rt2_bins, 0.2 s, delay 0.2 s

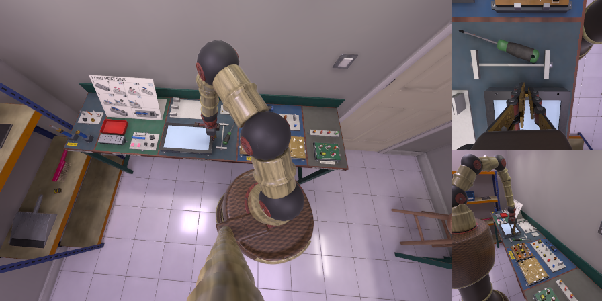R 516 125 38, 0 0 -100, -96 30 0, 7. Base. Camera 34 178 1054, 34 -10 -93, -27 -96 0

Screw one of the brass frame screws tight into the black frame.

0 128 129 129 127 127 125 211 128 128 128
